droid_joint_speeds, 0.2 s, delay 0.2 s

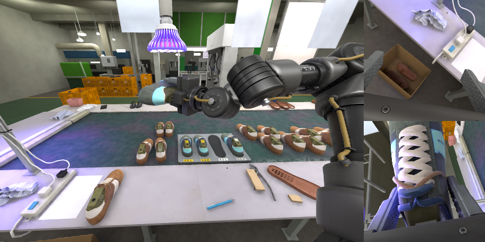R joints 139 45 -104 136 -52 -48 69, 555 -172 483, 95 32 0, 0 0 -100, 62. L joints 45 104 -21 140 -66 -15 -35, 429 511 272, 77 11 -62, 18 -98 5, 110. Torso joints 686. Base. Head -24 26. Camera 135 -37 578, 82 -36 -44, -41 -91 0

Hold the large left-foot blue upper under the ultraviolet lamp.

[0.00, 0.00, 0.00, 0.00, 0.00, 0.00, 0.00, 0.52, 0.00, 0.00, 0.00, 0.00, 0.00, 0.00, 0.00, 0.00, 0.000, 0.000, 0.000, 0.00, 0.00, 0.00]
